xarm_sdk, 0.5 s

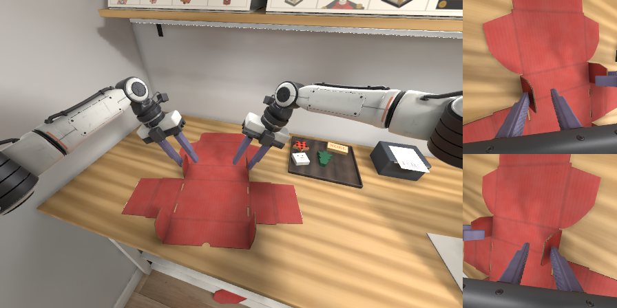R 587 -39 65, 2 41 -91, -5 -91 -41, 44. L 598 146 65, -2 -41 -91, -5 -91 41, 46. Base. Head 0 42. Camera 153 0 493, 74 0 -67, 0 -100 0
right.set_servo_cartesian([587.1, -39.3, 64.6, -155.7, 0.2, -3.0])
right.set_gripper_position(291)
left.set_servo_cartesian([597.6, 146.4, 65.0, 156.1, 0.0, -3.2])
left.set_gripper_position(303)
base.move(0.0, 0.0, 0.0)
head.move(0.0, 42.0)

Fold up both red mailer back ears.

right.set_servo_cartesian([589.5, -3.0, 34.2, -155.2, 0.0, -3.2])
left.set_servo_cartesian([596.3, 109.0, 34.8, 155.0, -0.1, -3.1])
left.set_gripper_position(302)
base.move(0.0, -0.1, 0.0)
head.move(0.2, 41.9)
